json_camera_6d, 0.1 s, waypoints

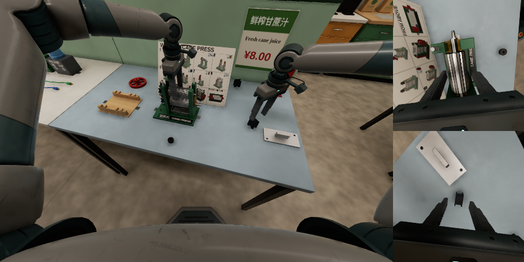R 296 -77 628, 0 60 80, -89 36 -27, 63. L -91 -189 646, 0 61 79, -26 77 -59, 69. Base. Head 0 52. Camera 1379, 0 -61 -80
{"right": {"position": [0.296, -0.077, 0.628], "rotation": [0.450, 0.712, -0.539, -0.893, 0.358, -0.273], "gripper": 0.063}, "left": {"position": [-0.091, -0.189, 0.646], "rotation": [0.966, 0.204, -0.157, -0.257, 0.768, -0.587], "gripper": 0.069}, "base": [0.000, 0.000, 0.000], "head": [-0.001, 0.916]}

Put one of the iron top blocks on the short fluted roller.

{"right": {"position": [0.296, -0.078, 0.627], "rotation": [0.448, 0.713, -0.539, -0.894, 0.358, -0.270], "gripper": 0.063}, "left": {"position": [-0.092, -0.192, 0.641], "rotation": [0.965, 0.213, -0.156, -0.264, 0.766, -0.586], "gripper": 0.068}, "base": [0.000, 0.000, 0.000], "head": [-0.001, 0.916]}
